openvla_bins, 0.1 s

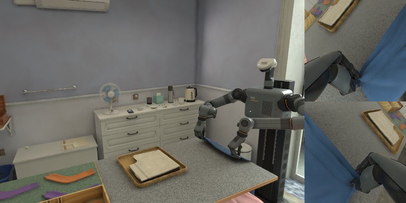R 394 284 1621, 25 88 42, -68 46 -57, 0, tips 16 37 124, 24 50 125, 6 49 125, -13 47 121. L 547 345 1331, 33 90 27, 93 -37 9, 0, tips 16 -34 122, 23 -47 124, 6 -46 124, -13 -48 121. Base. Camera 1541, -3 -97 -22

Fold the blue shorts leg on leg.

121 130 125 126 129 131 0 128 128 128 128 128 128 128 128 128 128 128 128 121 130 125 127 126 131 0 128 128 128 128 128 128 128 128 128 128 128 128 128 128 128
